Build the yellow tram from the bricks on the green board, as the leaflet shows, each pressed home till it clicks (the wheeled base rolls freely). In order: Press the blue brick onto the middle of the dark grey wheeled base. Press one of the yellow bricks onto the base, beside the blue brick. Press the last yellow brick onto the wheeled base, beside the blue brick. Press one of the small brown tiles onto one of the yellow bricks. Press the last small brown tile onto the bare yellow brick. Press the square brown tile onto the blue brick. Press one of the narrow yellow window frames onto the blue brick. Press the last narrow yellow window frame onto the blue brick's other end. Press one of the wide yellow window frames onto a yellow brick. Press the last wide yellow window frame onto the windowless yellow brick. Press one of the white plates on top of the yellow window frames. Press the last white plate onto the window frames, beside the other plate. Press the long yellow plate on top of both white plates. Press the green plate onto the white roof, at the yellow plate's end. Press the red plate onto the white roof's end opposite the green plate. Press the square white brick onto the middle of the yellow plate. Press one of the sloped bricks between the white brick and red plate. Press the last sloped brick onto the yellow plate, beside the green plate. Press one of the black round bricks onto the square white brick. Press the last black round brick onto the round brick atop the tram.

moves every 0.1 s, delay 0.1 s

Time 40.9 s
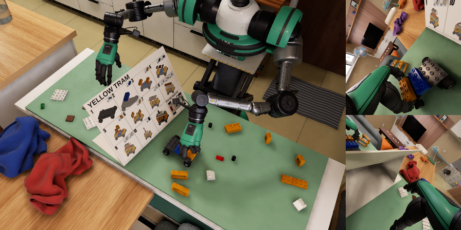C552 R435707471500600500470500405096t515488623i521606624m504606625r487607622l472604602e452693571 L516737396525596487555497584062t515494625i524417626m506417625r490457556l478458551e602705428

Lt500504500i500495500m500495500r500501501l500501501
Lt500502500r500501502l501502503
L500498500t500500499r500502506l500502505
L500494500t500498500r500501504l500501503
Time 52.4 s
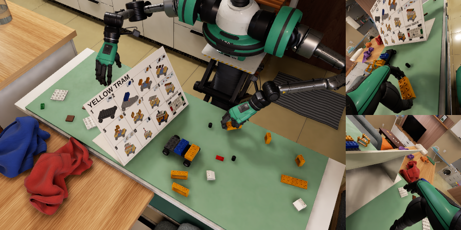C552 R435707471500600500470500405096t515488623i521606624m504606625r487607622l472604602e452693571 L562740432500600500598500521058t515488624i524416625m507416625r490457556l478458551e669678446

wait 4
L499500500
hold
hold
hold
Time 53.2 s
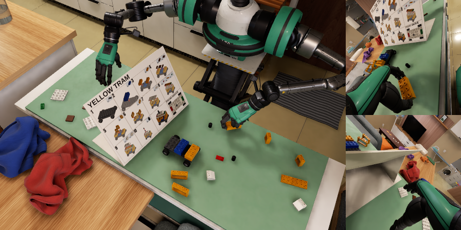C552 R435707471500600500470500405096t515488623i521606624m504606625r487607622l472604602e452693571 L562740432500600500598500520058t515488624i524416625m507416625r490457556l478458551e669679446

L501485500
L501471500
L500465501
L500465501
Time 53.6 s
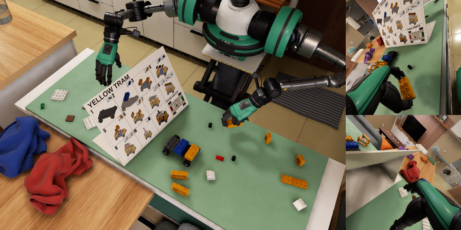C552 R435707471500600500470500405096t515488623i521606624m504606625r487607622l472604602e452693571 L562732431500600500598500521058t515488624i524416625m507416625r490457556l478458551e670674446

L500465500
L500468500
L500480500
hold
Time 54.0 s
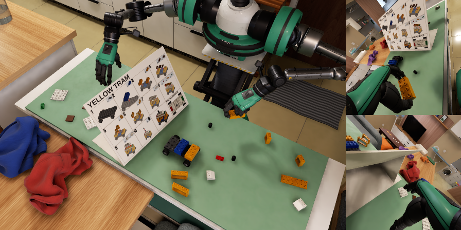C552 R435707471500600500470500405096t515488623i521606624m504606625r487607622l472604602e452693571 L562718431500600500598500521058t515488624i524416625m507416625r490457556l478458551e670671446

hold
hold
hold
Lt504464491
L500499500500499500500
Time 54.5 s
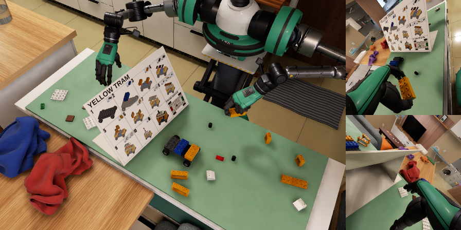C552 R435707471500600500470500405096t515488623i521606624m504606625r487607622l472604602e452693571 L562718431500600500598500521058t515488624i524416625m507416625r490457556l478458551e670671446

L499499497500498500500
L496498494500497500500
L493498491500495500500e492516492
L490497487500493500500e488519489
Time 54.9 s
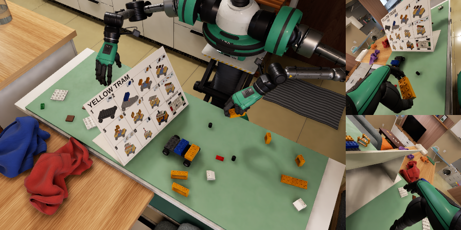C552 R435707471500600500470500405096t515488623i521606624m504606625r487607622l472604602e452693571 L561717429500600501597500525057t516488624i524416625m507416625r490457556l478458551e668676444

L487496484500491500500e483522486
L483497483500490500500e479523483
L479496482500489500500e475520481
L474496482500489500500e468516478
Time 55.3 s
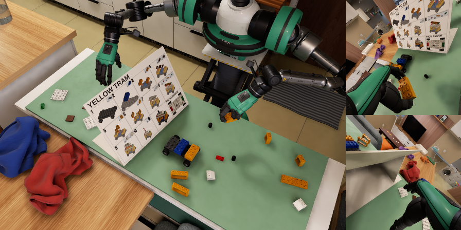C552 R435707471500600500470500405096t515488623i521606624m504606625r487607622l472604602e452693571 L553716422500600501592499539057t516488624i524416625m507416625r490457556l478458551e659685437

L468495483500489500500e463510476
L462495484500488500500e457504475
L457494487500488500500e453498475
L452493491500489500500e449490476
